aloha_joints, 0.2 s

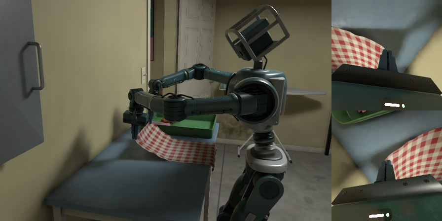R joints 99 28 -109 77 -76 67 -45, 568 -128 107, 10 15 -98, -100 0 -10, 2. L joints 87 30 -89 78 -91 79 -43, 565 128 107, 10 -14 -98, 100 0 10, 3. Torso joints 457. Base. Camera 137 1330 561, 22 -94 -25, -97 -23 2
[1.516, 0.522, -1.551, 1.356, -1.591, 1.381, -0.744, 0.02, 1.736, 0.489, -1.908, 1.341, -1.328, 1.177, -0.785, 0.02, 0.457, 0.000, 0.000, 0.000]

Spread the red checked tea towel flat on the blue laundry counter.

[1.469, 0.442, -1.568, 1.189, -1.621, 1.329, -0.831, 0.05, 1.657, 0.403, -1.913, 1.166, -1.346, 1.150, -0.856, 0.01, 0.457, 0.000, 0.000, 0.000]
